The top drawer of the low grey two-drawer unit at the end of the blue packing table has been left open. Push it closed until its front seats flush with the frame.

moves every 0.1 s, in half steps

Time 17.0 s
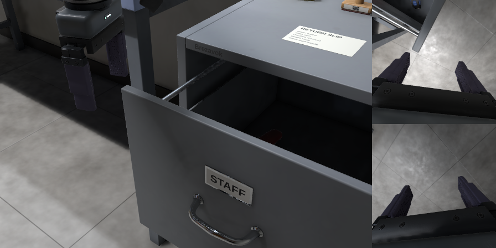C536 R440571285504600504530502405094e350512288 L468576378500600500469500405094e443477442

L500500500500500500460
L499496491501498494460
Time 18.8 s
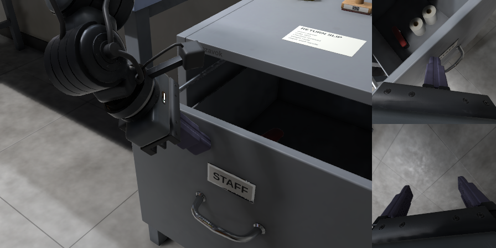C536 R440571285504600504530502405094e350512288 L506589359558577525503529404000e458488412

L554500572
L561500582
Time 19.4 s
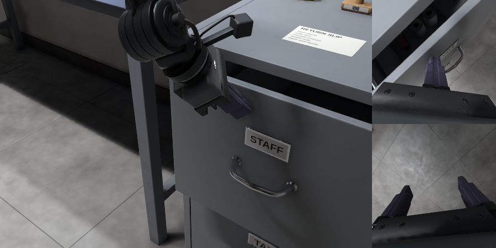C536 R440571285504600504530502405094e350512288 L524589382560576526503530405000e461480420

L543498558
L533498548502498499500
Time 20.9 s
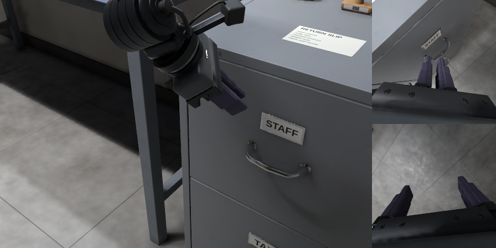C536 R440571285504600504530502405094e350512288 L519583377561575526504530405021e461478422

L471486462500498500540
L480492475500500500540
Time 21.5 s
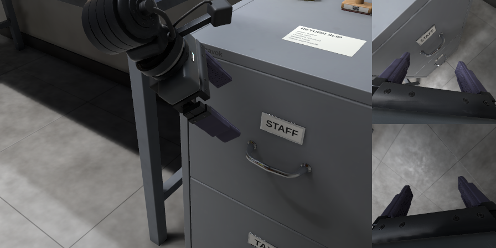C536 R440571285504600504530502405094e350512288 L515581372561575527504531405094e461480421

hold
hold
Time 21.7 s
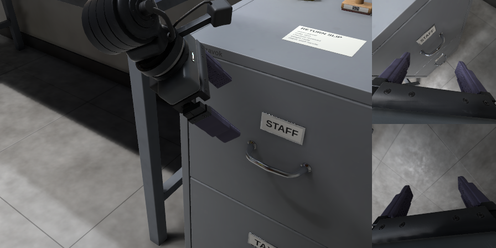C536 R440571285504600504530502405094e350512288 L515581372561575527504530405094e461480421

hold
hold
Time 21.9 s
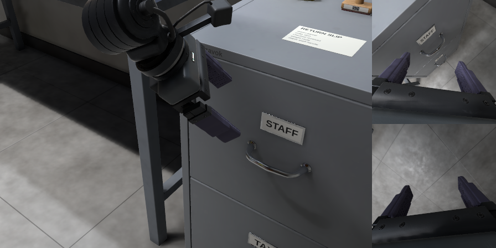C536 R440571285504600504530502405094e350512288 L515581372561575527504530405094e461480421

hold
hold
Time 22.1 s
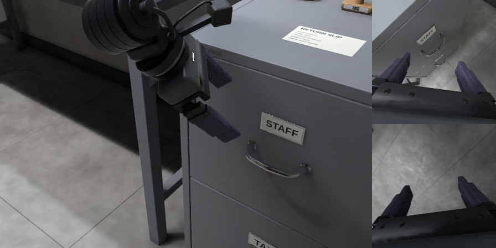C536 R440571285504600504530502405094e350512288 L515581372561575527504530405094e461480421

done
